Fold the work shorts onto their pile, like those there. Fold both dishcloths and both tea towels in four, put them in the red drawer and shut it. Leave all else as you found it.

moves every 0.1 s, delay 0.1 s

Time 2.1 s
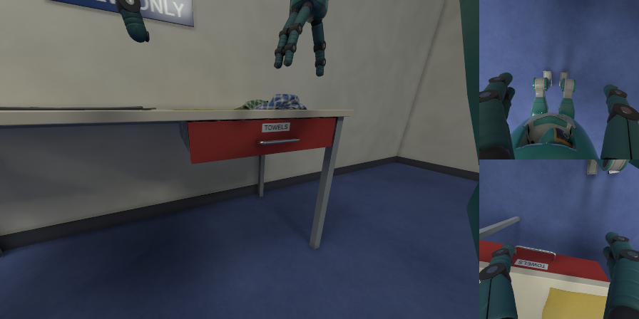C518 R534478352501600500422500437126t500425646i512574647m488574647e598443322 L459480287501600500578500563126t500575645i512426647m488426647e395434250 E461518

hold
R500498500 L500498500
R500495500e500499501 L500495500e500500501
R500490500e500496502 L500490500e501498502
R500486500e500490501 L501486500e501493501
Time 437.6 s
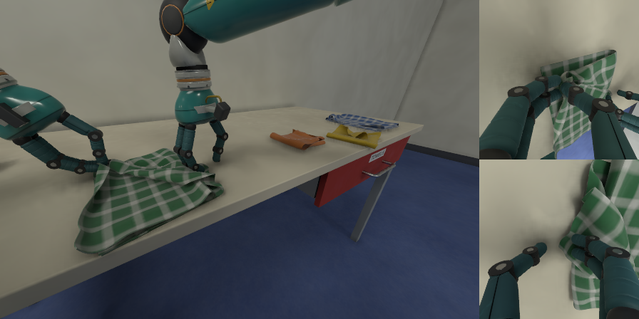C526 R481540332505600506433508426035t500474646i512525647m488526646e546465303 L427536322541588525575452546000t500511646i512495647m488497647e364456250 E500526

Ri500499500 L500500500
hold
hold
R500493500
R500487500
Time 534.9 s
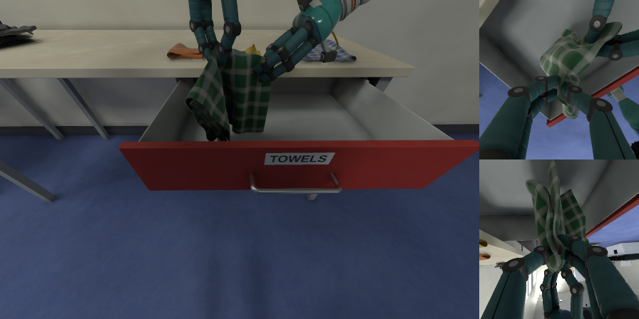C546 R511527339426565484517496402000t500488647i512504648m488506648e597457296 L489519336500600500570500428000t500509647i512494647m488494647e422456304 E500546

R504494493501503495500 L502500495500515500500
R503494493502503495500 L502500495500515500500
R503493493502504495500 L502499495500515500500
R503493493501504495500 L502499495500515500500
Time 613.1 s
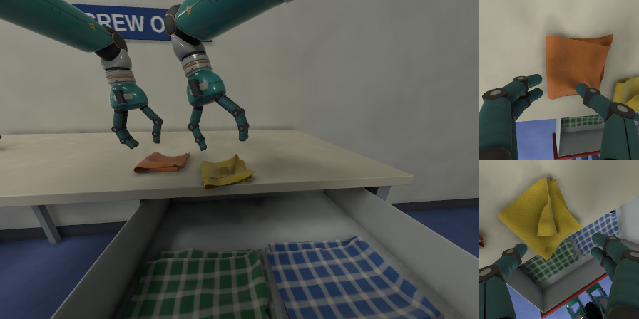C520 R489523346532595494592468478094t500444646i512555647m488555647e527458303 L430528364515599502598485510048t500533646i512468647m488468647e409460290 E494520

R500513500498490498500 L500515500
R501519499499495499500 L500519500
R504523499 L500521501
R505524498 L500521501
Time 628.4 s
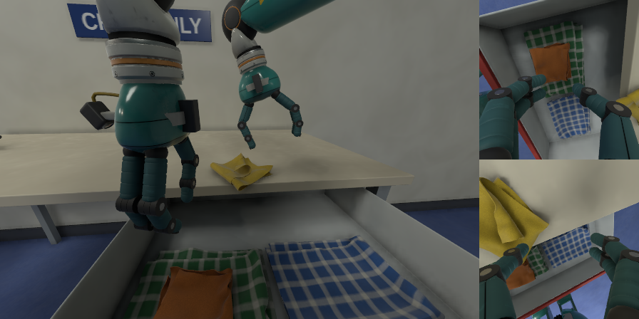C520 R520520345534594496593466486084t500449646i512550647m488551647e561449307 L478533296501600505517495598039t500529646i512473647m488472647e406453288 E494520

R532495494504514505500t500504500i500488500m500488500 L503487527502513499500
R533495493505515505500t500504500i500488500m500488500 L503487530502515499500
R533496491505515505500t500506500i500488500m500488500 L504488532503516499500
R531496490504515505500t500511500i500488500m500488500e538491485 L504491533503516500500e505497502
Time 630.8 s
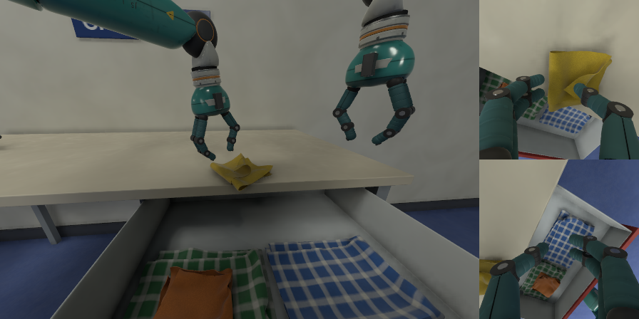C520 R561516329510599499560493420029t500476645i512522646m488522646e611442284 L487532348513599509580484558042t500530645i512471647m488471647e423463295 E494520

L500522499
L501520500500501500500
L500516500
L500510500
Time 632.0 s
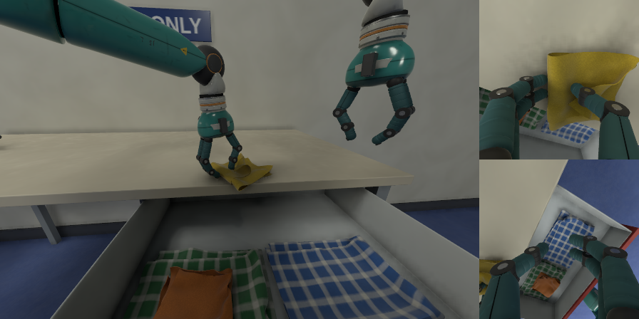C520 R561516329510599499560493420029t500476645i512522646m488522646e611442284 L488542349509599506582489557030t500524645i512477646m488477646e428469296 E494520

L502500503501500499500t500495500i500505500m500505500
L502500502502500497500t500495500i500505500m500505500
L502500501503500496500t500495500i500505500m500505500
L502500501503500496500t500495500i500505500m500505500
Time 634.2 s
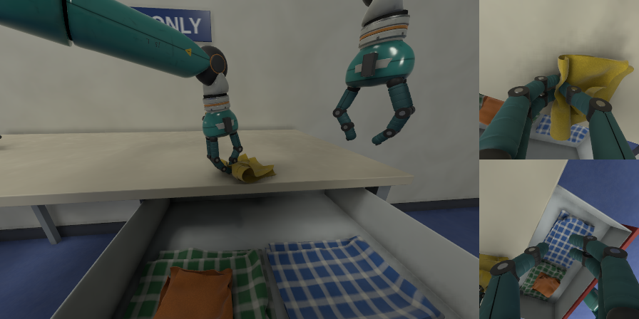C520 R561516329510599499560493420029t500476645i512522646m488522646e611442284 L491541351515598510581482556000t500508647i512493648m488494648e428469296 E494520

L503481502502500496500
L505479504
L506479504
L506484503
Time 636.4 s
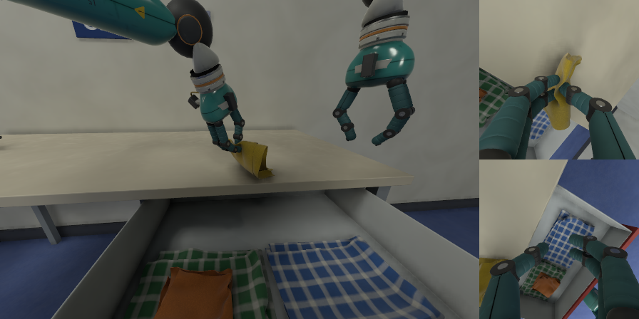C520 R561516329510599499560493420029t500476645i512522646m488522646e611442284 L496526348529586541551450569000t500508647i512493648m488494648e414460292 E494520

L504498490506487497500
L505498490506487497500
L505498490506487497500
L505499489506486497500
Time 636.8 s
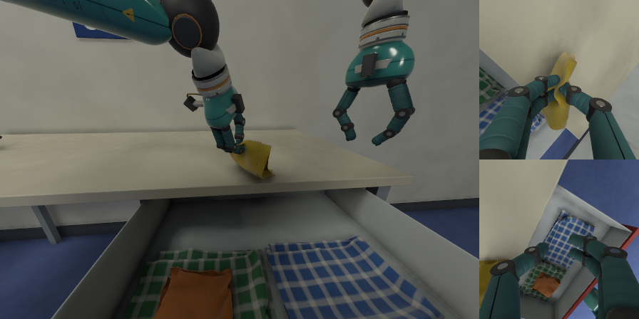C520 R561516329510599499560493420029t500476645i512522646m488522646e611442284 L498525344524581554535441573000t500508647i512493648m488494648e414461292 E494520

L505499489506486497500
L505499489505487498500
L505498489505486499500e517502505
L505498489505486499500e522501506
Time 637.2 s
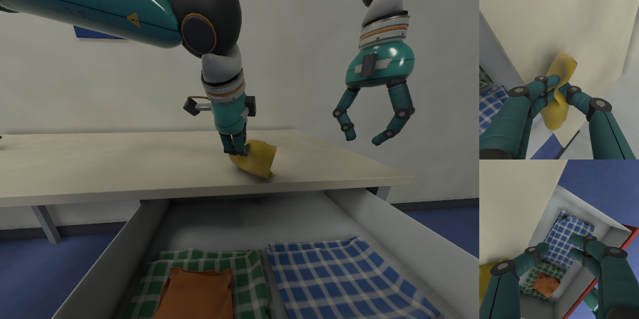C520 R561516329510599499560493420029t500476645i512522646m488522646e611442284 L500524339514574566515433573000t500508647i512493648m488494648e421464294 E494520

L505499489504486500500
L505499488503486500500
L505497489503486500500
L503500492503489500500
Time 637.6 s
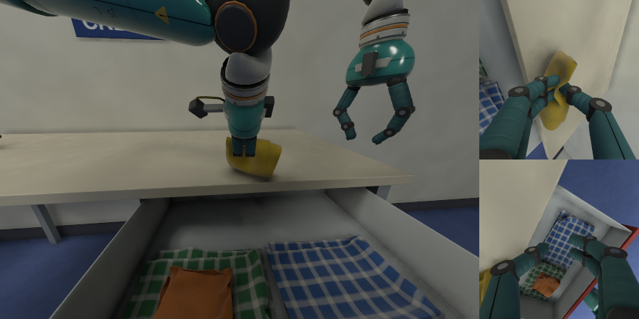C520 R561516329510599499560493420029t500476645i512522646m488522646e611442284 L502523334499570571499429570000t500508647i512493648m488494648e431466296 E494520

L502500495502493500500
L500500497
L500500499500499500500
hold
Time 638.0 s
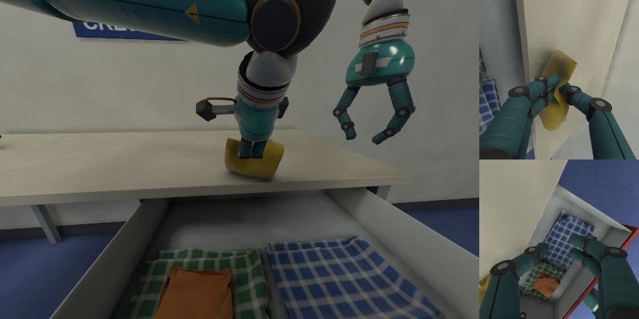C520 R561516329510599499560493420029t500476645i512522646m488522646e611442284 L502523332492568573493427568000t500508647i512493648m488494648e434467297 E494520

hold
hold
B498497500
B496491500
B493485500
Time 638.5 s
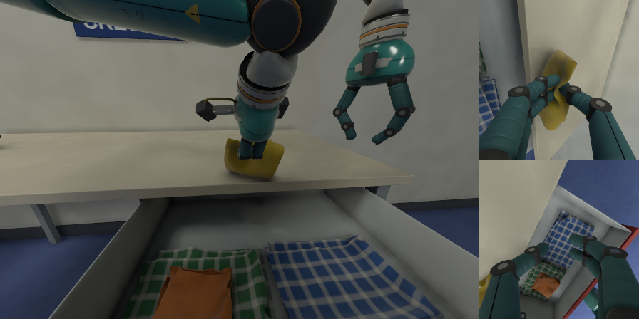C520 R561516329511599498560492420029t500476645i512522646m488522646e611442284 L503523332493568573493427568000t500508647i512493648m488494648e434467297 E494520

B491479500
B489474500
B486470500
B485468500
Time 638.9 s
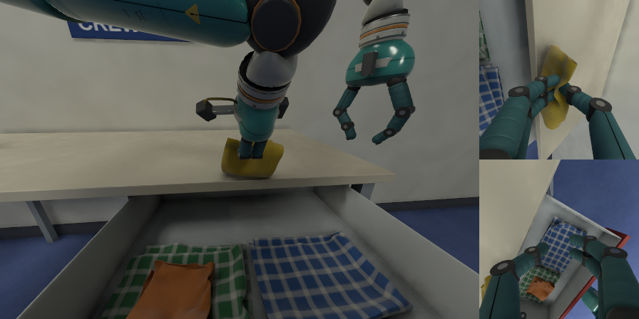C520 R561516329511599498560492420029t500476645i512522646m488522646e611442284 L503523332493568573493427568000t500508647i512493648m488494648e434467297 E494520

B485467500
B484466500
B484466500
B486468500
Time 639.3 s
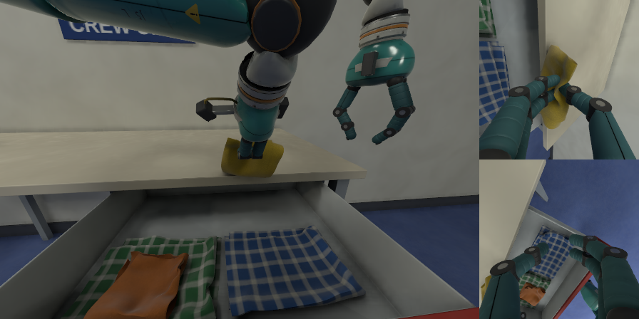C520 R561516329510599498560492420029t500476645i512522646m488522646e609442284 L502523332492568573493427568000t500508647i512493648m488494648e432467297 E494520

B487471500
R499500501 B488475500
B491480500
B493485500
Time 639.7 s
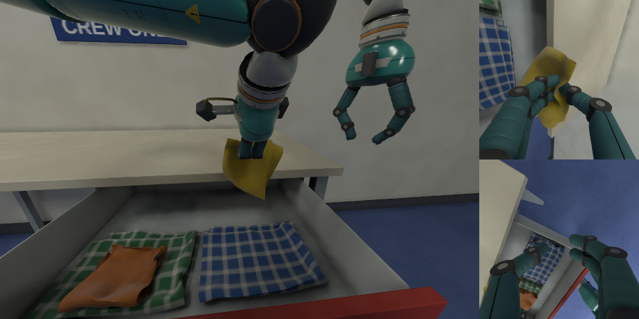C520 R561516329510599499560493420029t500476645i512522646m488523646e610442284 L502523332492568573493427568000t500508647i512493648m488494648e433467297 E494520

B496491500
hold
hold
hold
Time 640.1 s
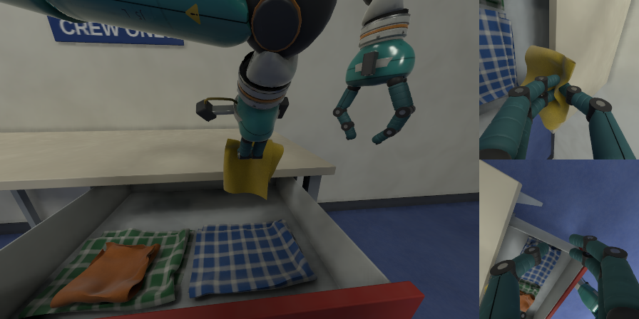C520 R561516329510599499560493420029t500476645i512522646m488523646e611442284 L502523332492568573493427568000t500508647i512493648m488494648e434467297 E494520

hold
hold
hold
hold
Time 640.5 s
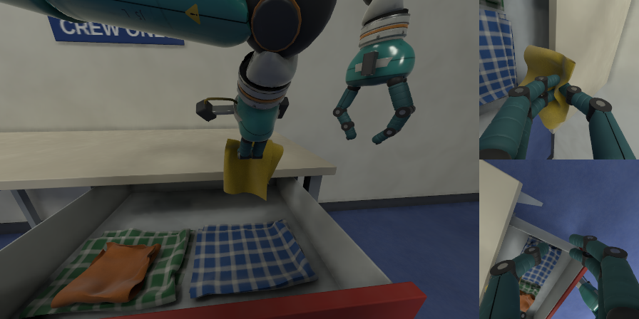C520 R561516329510599499560493420029t500476645i512522646m488523646e611442284 L502523332492568573493427568000t500508647i512493648m488494648e434467297 E494520

hold
hold
hold
hold
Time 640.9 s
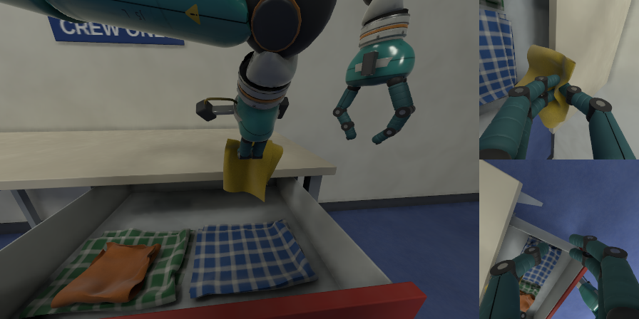C520 R561516329510599499560493420029t500476645i512522646m488523646e611442284 L502523332492568573493427568000t500508647i512493648m488494648e434467297 E494520

hold
hold
hold
hold
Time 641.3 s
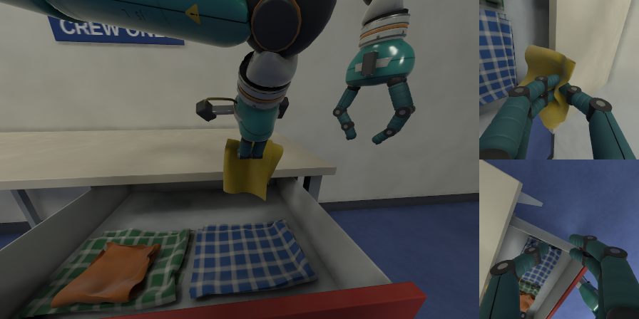C520 R561516329510599499560493420029t500476645i512522646m488523646e611442284 L502523332492568573493427568000t500508647i512493648m488494648e434467297 E494520

hold
hold
hold
hold
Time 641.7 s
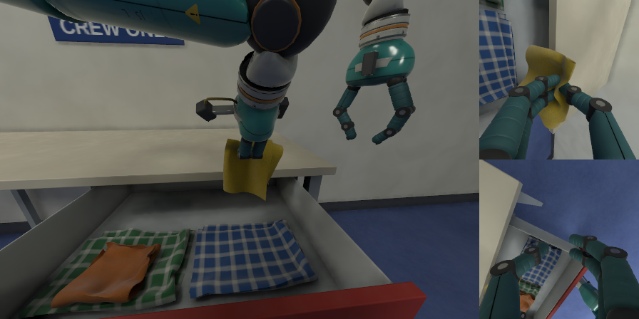C520 R561516329510599499560493420029t500476645i512522646m488523646e611442284 L502523332492568573493427568000t500508647i512493648m488494648e434467297 E494520

hold
hold
hold
hold
hold
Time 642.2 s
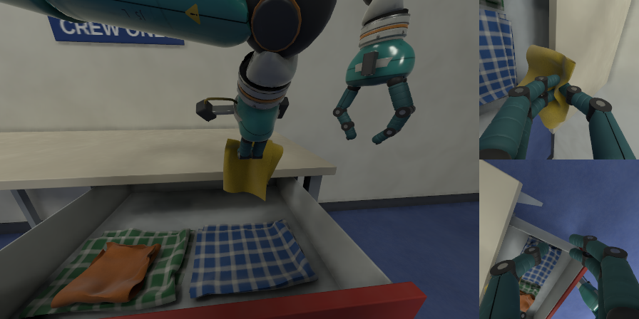C520 R561516329510599499560493420029t500476645i512522646m488523646e611442284 L502523332492568573493427568000t500508647i512493648m488494648e434467297 E494520

hold
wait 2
L499505501
L498510503
L498516505
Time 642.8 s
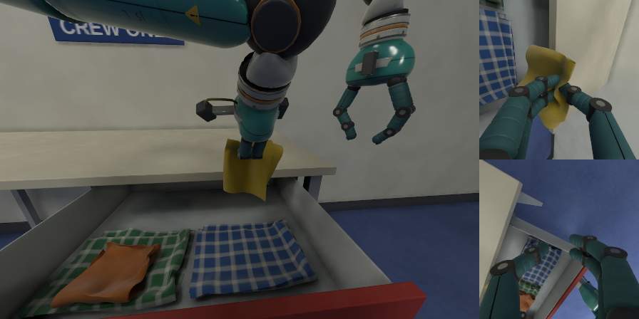C520 R561516329510599499560493420029t500476645i512522646m488523646e611442284 L502524332492568573493427568000t500508647i512493648m488494648e434467297 E494520

L498520506
L497523505
L497522505
L498523505
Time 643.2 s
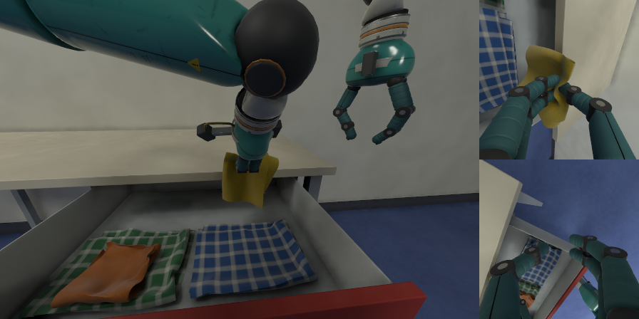C520 R561516329510599499560493420029t500476645i512522646m488523646e611442284 L501532335492568573493427568000t500508647i512493648m488494648e434472297 E494520

L498524505
L498525504e502512499
L498525504
L498520502
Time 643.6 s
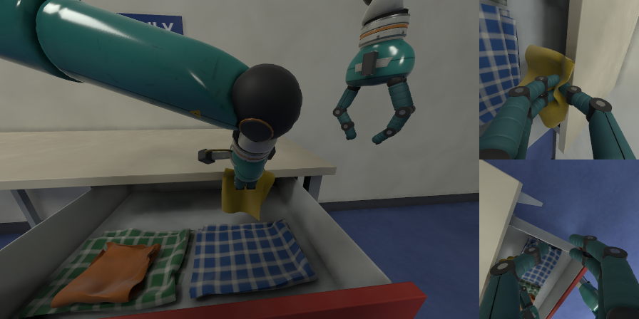C520 R561516329510599499560493420029t500476645i512522646m488523646e611442284 L500543337492568573493427568000t500508647i512493648m488494648e434478296 E494520

L499514498
L501509489498501500500
L502507479497500500500
L502505476497500500500
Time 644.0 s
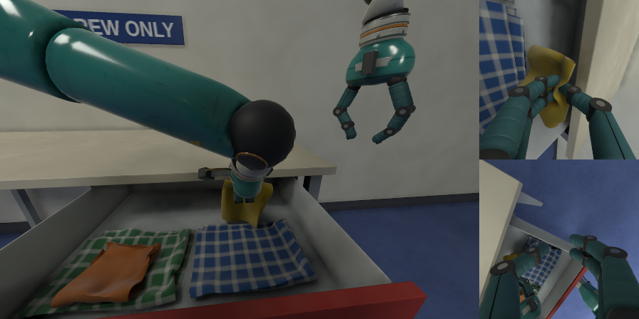C520 R561515329510599499560493420029t500476645i512522646m488523646e611442284 L500550335493569572493428569000t500508647i512493648m488494648e434482295 E494520

L503506476496500499500
L503507477495500499500e502503499
L502508478494500500500
L502508480494500500500
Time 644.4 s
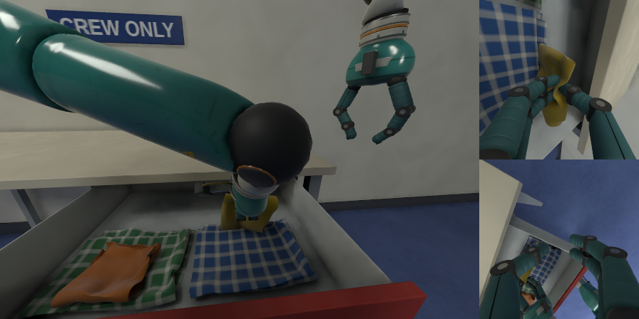C520 R561516329510599499560493420029t500476645i512522646m488523646e611442284 L501553324494574567492432573000t500508647i512493648m488494648e435485295 E494520

L502510480493500499500
L502512482492500499500
L502514482491500499500
L502515484491500499500
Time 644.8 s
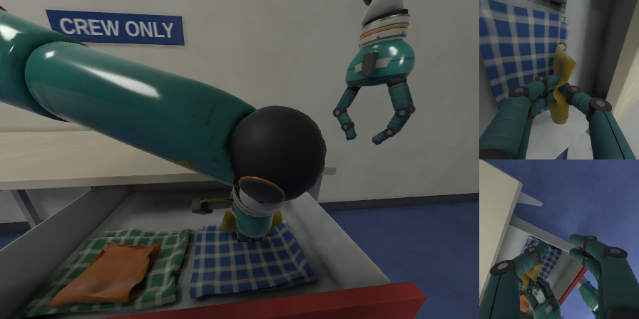C520 R561516329510599499560493420029t500476645i512522646m488523646e611442284 L502557315494580559492441580000t500508647i512493648m488494648e435488294 E494520

L501516485490500499500
L501517487489500499500
L501518488489500499500
L501517489489500499500
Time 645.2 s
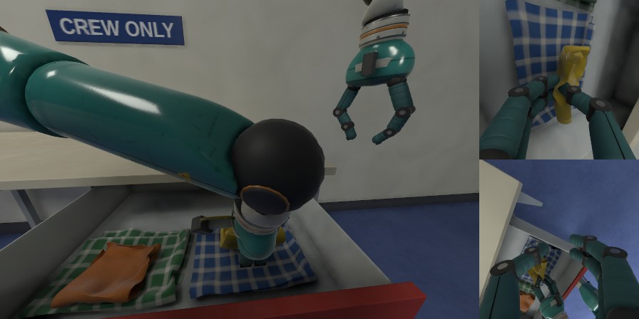C520 R561516329510599499560493420029t500476645i512522646m488523646e611442284 L503566307496590544491455589000t500508647i512493648m488494648e434494292 E494520

L501515492489500499500e498505498
L500512495491500499500e498502499
L500508497494500499500
hold
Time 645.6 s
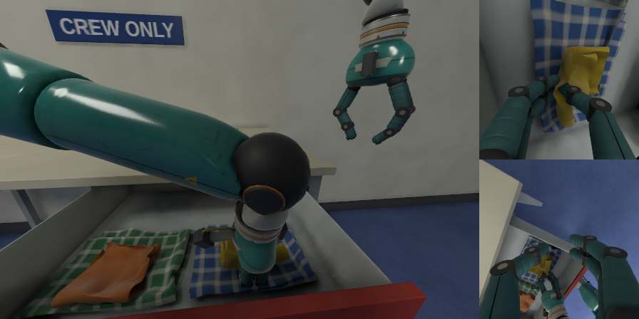C520 R561516329510599499560493420029t500476645i512522646m488523646e611442284 L503571304497595532491468594000t500508647i512493648m488494648e433495292 E494520

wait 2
L500500500
L500499500
L500495503501500500500
L500489506503500501500
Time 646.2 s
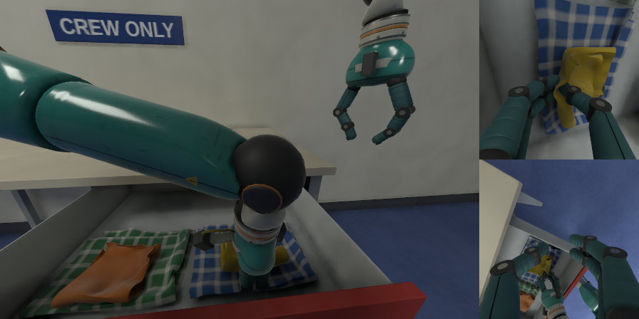C520 R561516329510599499560493420029t500476645i512522646m488523646e611442284 L503572303497595530490470595000t500508647i512493648m488494648e433496291 E494520

L500482509506500501500
L500477512507500501500
L499476515507501500500
L500476516507503500500
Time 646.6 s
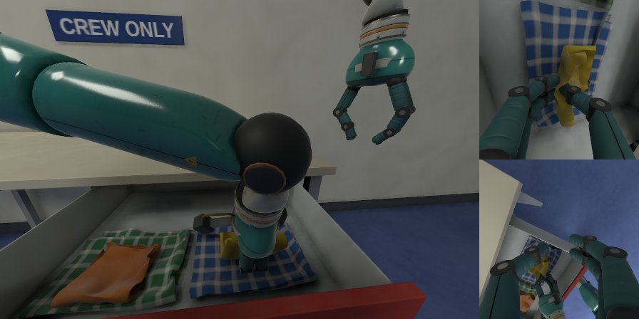C520 R561516329510599499560493420029t500476645i512522646m488523646e611442284 L503565308496593537491463593000t500508647i512493648m488494648e433492293 E494520

L500476518507505501500
L500475520507506501500
L502477518506507500500e495480504
L503481515506508500500
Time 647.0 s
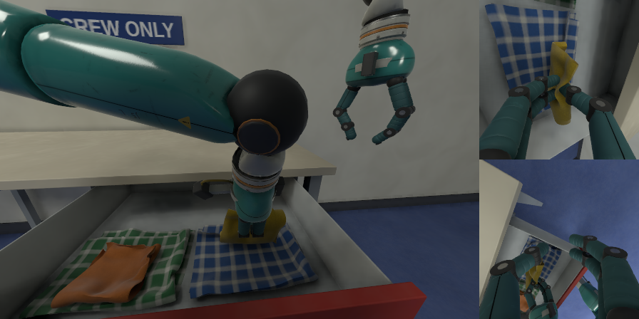C520 R561516329510599499560493420029t500476645i512522646m488523646e611442284 L503554316498588547497453588000t500508647i512493648m488494648e431484295 E494520

L504486511505511500500
L505490507503514500500
L506492504502516499500
L507493503501516499500
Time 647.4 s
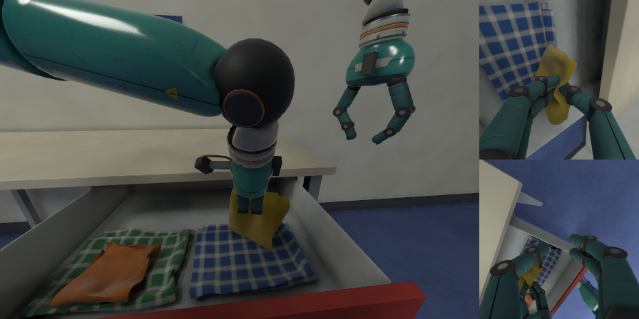C520 R561516329510599499560493420029t500476645i512522646m488523646e611442284 L505547321509585552514447584000t500508647i512493648m488494648e427477295 E494520

L506494504501516500500
L506494504501517500500
L506495504501517499500e490490499
L507497504501516499500e492491499
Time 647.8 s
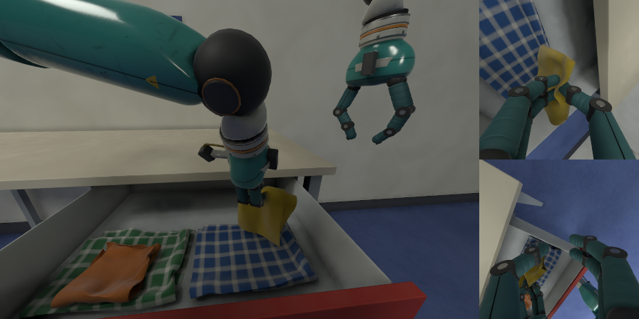C520 R561516329510599499560493420029t500476645i512522646m488523646e611442284 L509544323522584550534445576000t500508647i512493648m488494648e423473295 E494520

L506498504501516499500e492493498
L506497504501516499500
L506499503501516499500
L507501503501517499500
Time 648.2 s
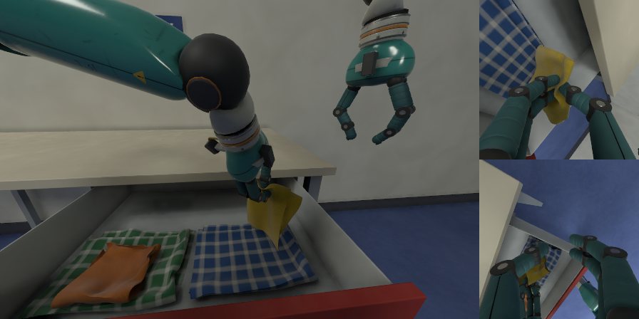C520 R561516329510599499560493420029t500476645i512522646m488523646e611442284 L512543324535583544551444565000t500508647i512493648m488494648e420471294 E494520

L506500503501517499500
L506500502501516498500
L507501501501516498500e498492500
L507501501501516498500
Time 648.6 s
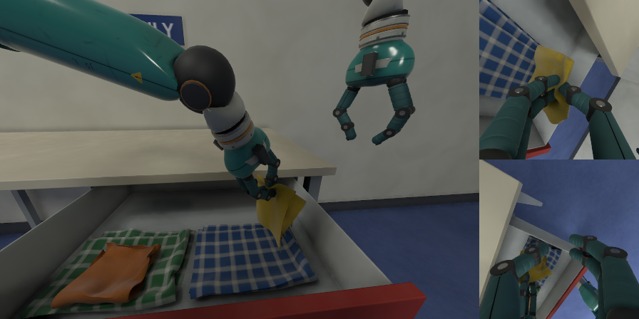C520 R561516329510599499560493420029t500476645i512522646m488523646e611442284 L515543325547581535564441549000t500508647i512493648m488494648e419469294 E494520

L507500501501517498500
L506501501500517498500
L507501501501516498500
L508501500501516498500
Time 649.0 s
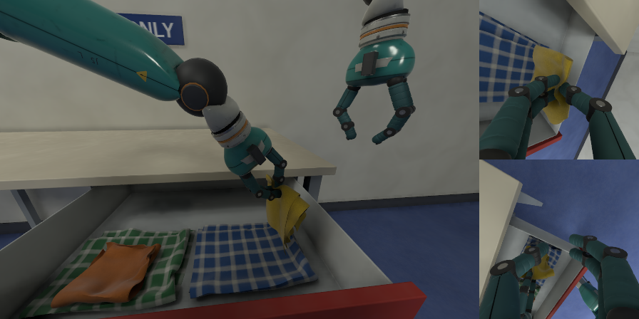C520 R561516329510599499560493420029t500476645i512522646m488523646e611442284 L518543325556579524572439533000t500508647i512493648m488494648e419465294 E494520

L508502500501517499500
L507501500501516499500
L505502499500512498500
L503501499500509498500
